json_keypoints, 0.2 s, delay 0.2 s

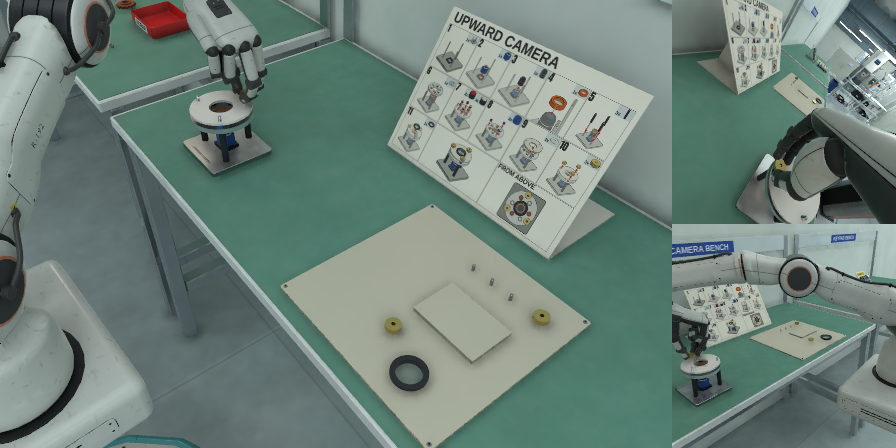R 647 352 122, 1 -1 -100, 1 -100 1, 16, tips 20 48 176, 34 84 178, 9 86 178, -15 61 79, -31 60 72. Camera 101 -565 720, 48 56 -68, 76 -65 0
{"arm": {"points": [646.3, 353.0, 241.7, 646.8, 369.4, 121.4, 647.3, 333.7, 121.9], "thumb": [20.5, 47.6, 176.0], "index": [34.1, 83.5, 178.0], "middle": [9.5, 85.6, 178.1], "ring": [-14.8, 61.4, 79.4], "little": [-31.4, 59.9, 72.2]}}

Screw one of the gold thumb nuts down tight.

{"arm": {"points": [646.7, 352.0, 241.1, 647.2, 362.0, 121.1, 645.1, 341.1, 121.2], "thumb": [23.3, 58.7, 173.9], "index": [32.8, 78.1, 176.2], "middle": [9.0, 77.7, 174.8], "ring": [-15.1, 61.9, 79.0], "little": [-30.7, 59.8, 72.2]}}
